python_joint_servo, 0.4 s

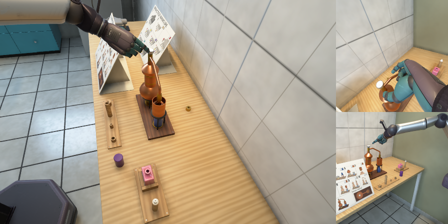R joints -18 49 38 65 91 -51 -32, 708 396 367, 52 55 -66, 70 -71 -4, 39, tips 16 9 124, 16 84 126, 6 43 74, -10 40 66, -21 39 60. Torso joints 710. Base. Camera 743 -242 724, 10 65 -75, 99 -7 8
arm.servo_j([-0.322, 0.863, 0.660, 1.141, 1.586, -0.887, -0.554])
arm.gripper.move(0.039)
arm.move_thumb(0.016, 0.009, 0.124)
arm.move_index(0.016, 0.084, 0.126)
arm.move_middle(0.006, 0.043, 0.074)
arm.move_ring(-0.010, 0.040, 0.066)
arm.move_little(-0.021, 0.039, 0.060)
torso.move(0.710)
base.move(0.000, 0.000, 0.000)

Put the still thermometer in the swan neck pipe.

arm.servo_j([-0.215, 0.682, 0.697, 1.362, 1.629, -0.868, -0.520])
arm.move_little(-0.021, 0.039, 0.059)
